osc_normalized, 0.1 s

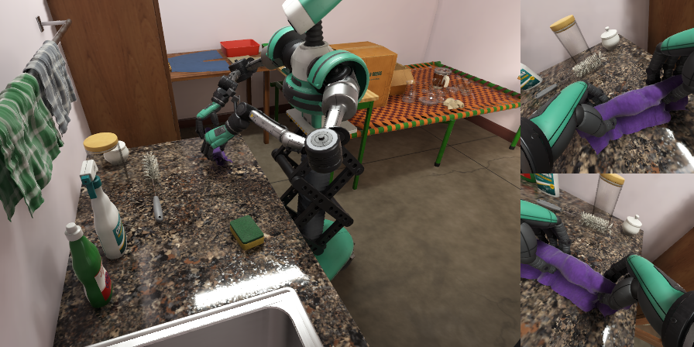R 433 -55 188, 4 31 -95, 100 5 5, 19, tips 14 26 125, 21 62 126, 4 58 127, -12 48 122, -27 50 109. L 435 62 187, 4 -31 -95, -100 3 -6, 19, tips 16 -28 124, 21 -61 124, 4 -63 125, -13 -61 122, -28 -62 110. Base. Camera 606 1126 826, -26 -78 -57, -95 32 -1

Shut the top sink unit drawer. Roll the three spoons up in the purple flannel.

[0.017, -0.001, 0.020, 0.008, -0.010, -0.006, 0.93, 0.002, 0.009, -0.002, 0.002, -0.009, -0.003, -0.001, 0.020, -0.004, -0.001, 0.011, -0.005, 0.000, 0.000, 0.000, 0.021, 0.001, 0.017, 0.005, -0.023, 0.002, 0.92, 0.000, 0.000, 0.000, 0.000, 0.000, 0.000, 0.000, 0.000, 0.000, 0.000, 0.000, 0.000, 0.000, 0.000, 0.000, 0.000, 0.000, 0.000]
